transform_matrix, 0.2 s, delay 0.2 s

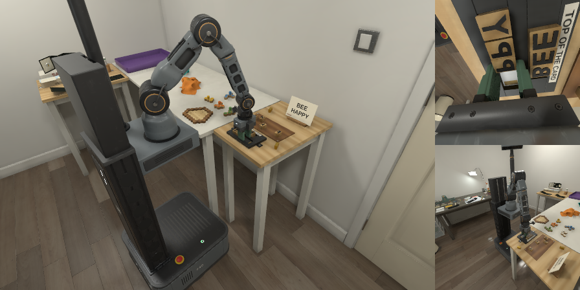R 403 -165 27, 0 0 -100, 100 -10 0, 29. Base. Camera -315 -840 702, 51 63 -59, 75 -66 -5
matrix: 0.097 0.995 0.002 0.403 0.995 -0.097 0.002 -0.165 0.003 0.002 -1.000 0.027; gripper: 0.029
base: 0.000 0.000 0.000

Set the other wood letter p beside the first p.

matrix: 0.105 0.994 0.001 0.404 0.994 -0.105 0.002 -0.162 0.002 0.001 -1.000 0.027; gripper: 0.039
